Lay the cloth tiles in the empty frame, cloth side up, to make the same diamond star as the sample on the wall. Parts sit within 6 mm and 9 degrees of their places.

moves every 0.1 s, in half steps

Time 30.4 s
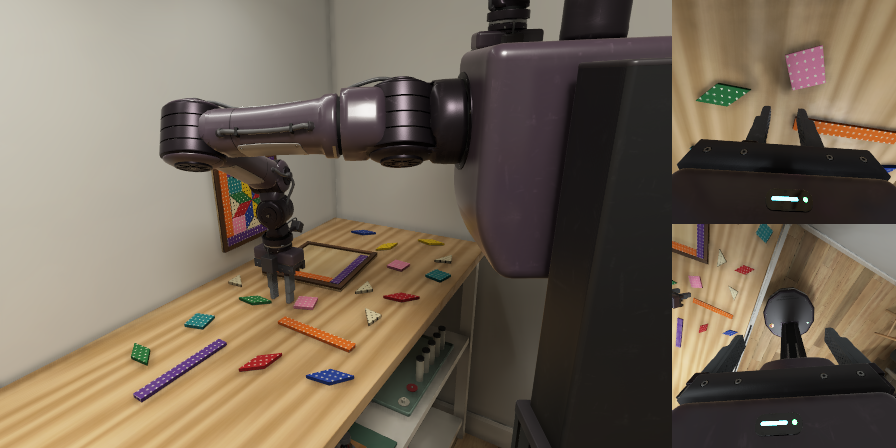C520 R574521450500600500600500493110e645448407 L461626467500600500585500448035e446521404

L423498411500504500500
L423498411500504500500e500472428
L421500412500504500500
L420504413500504500500
L423510411500504500500
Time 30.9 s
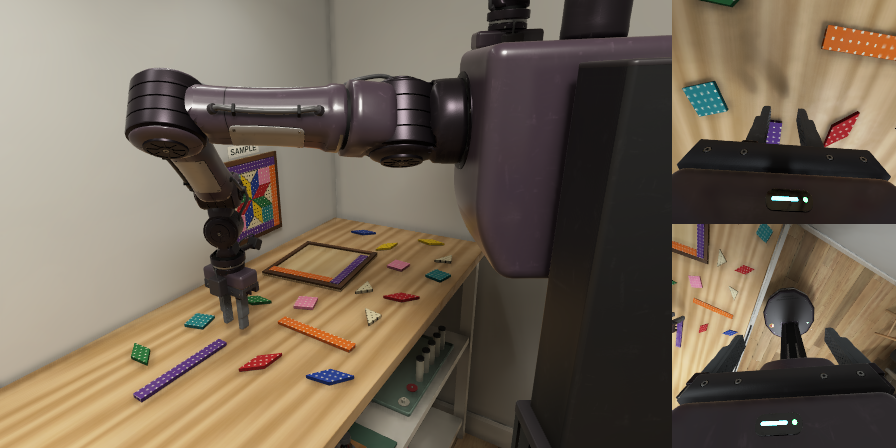C520 R574521450500600500600500493110e645448407 L439627443500600500583500444035e446512384

L432510421
L444510435500502500500
L461508454
L476506473
L489502485
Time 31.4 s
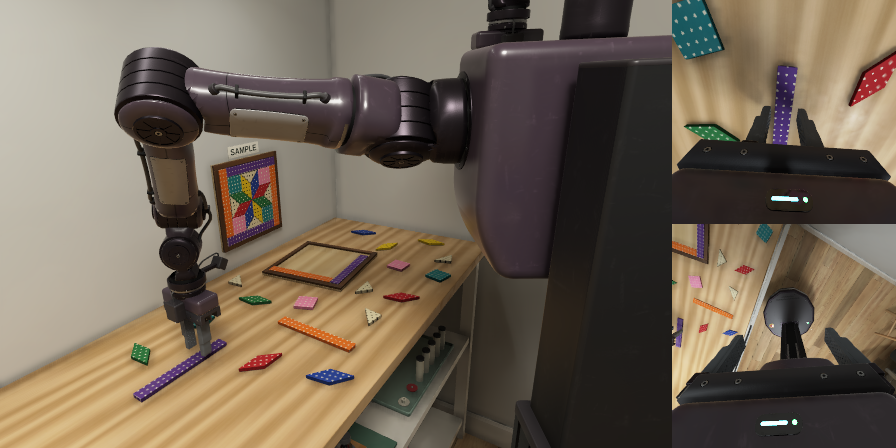C520 R574521450500600500600500493110e645448407 L425630427500600500582500443035e448508379

hold
hold
L501498499
L501500499
L503508500500502500500
L504514499
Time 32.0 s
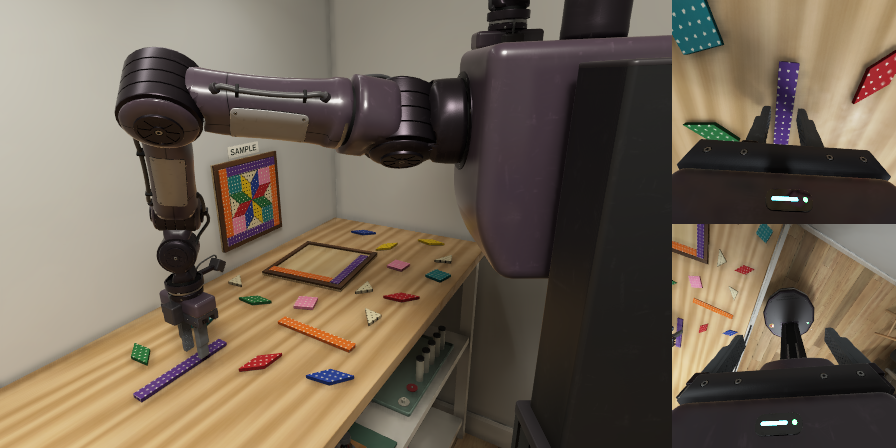C520 R574521450500600500600500493110e645448407 L425631427500600500582500443035e448508379

L504514499
L501512499
L501506499
hold
hold
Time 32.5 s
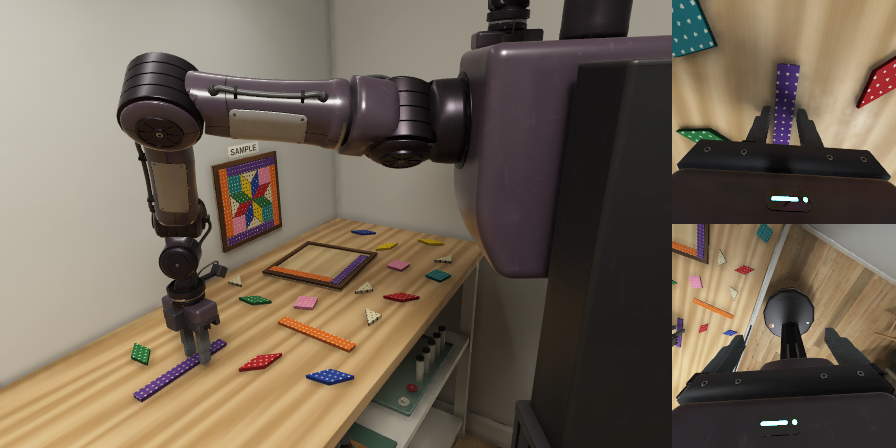C520 R574521450500600500600500493110e645448407 L425634427500600500582500442035e447509381

L501498499501500501465
hold
hold
hold
hold
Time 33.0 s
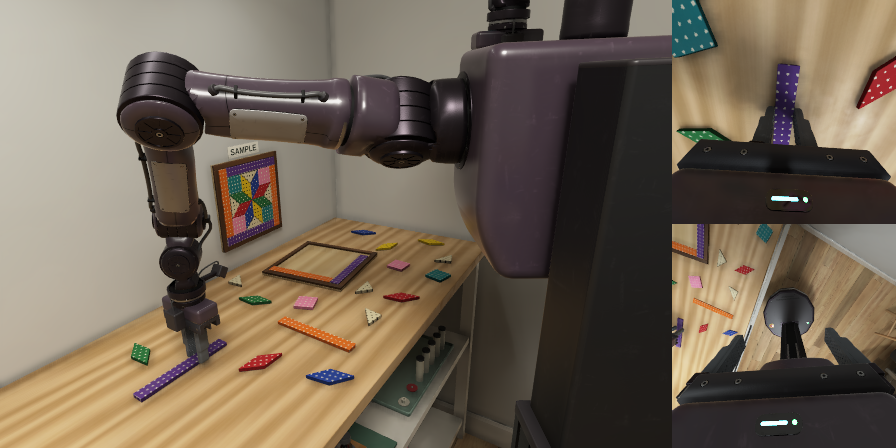C520 R574521450500600500600500493110e645448407 L425634427500600500582500442024e447509381

hold
L501496499
L503482500e502502490
L504470507
L505468530500498500500
L508474554
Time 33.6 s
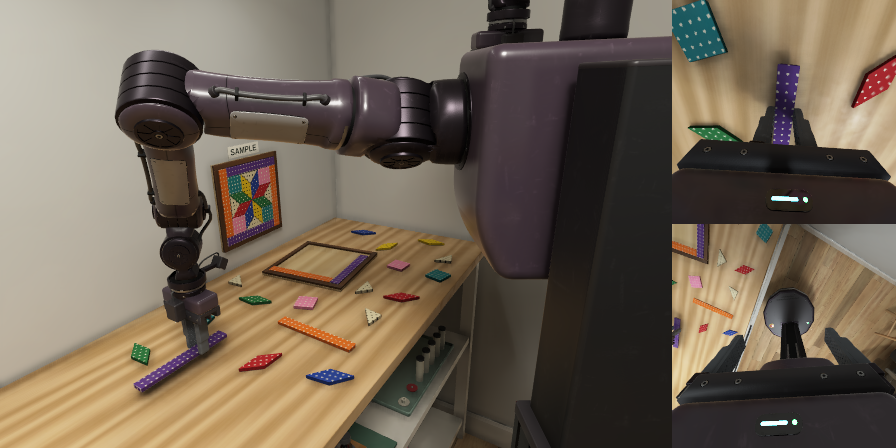C520 R574521449500600500600500493110e645448407 L426629430500600500582501443024e448509379

L511482579500496500500
L513486596500494500500
L514492603
L515496604499496501500
L516498601499494501500
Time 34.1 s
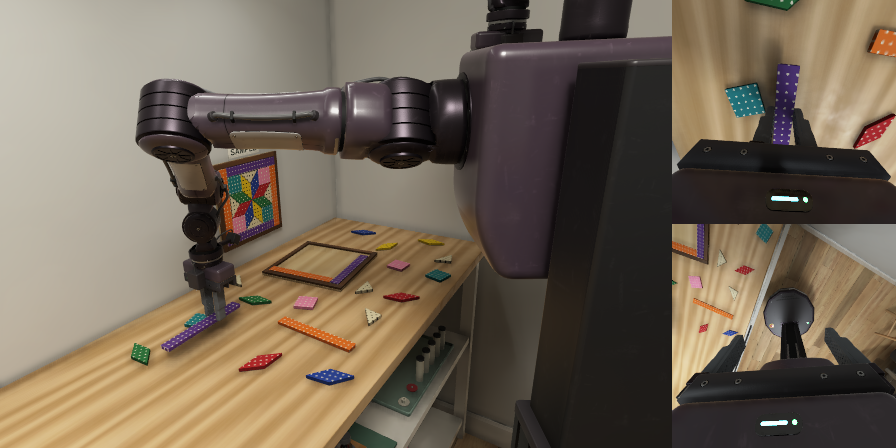C520 R574521450500600500600500493110e645448407 L429627456500600499584500446024e445517395

L516498601500494500500
L516496601501496501500
L516496601501496501500e522534590
L514498603501496501500e531532601
L513496601501496501500e541530603
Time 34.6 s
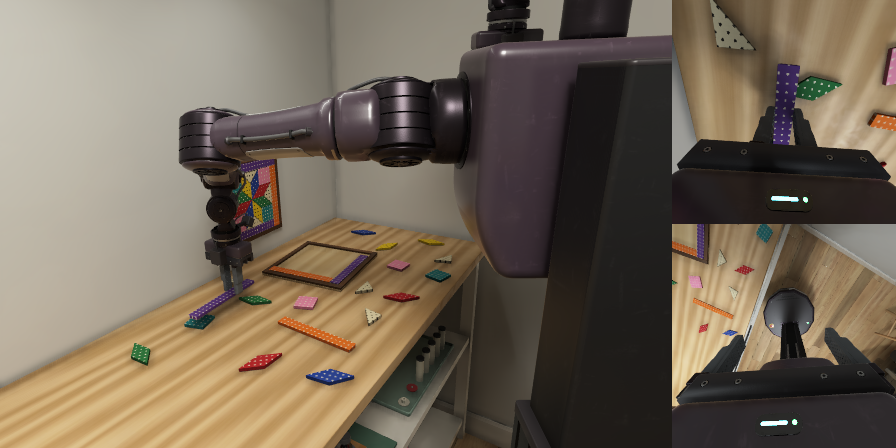C520 R574521450500600500600500493110e645448407 L432626485500600500587500450024e450527420

L514498587500496500500e548526596
L512498573500496500500
L507496550
L504496529501498501500
L504496510
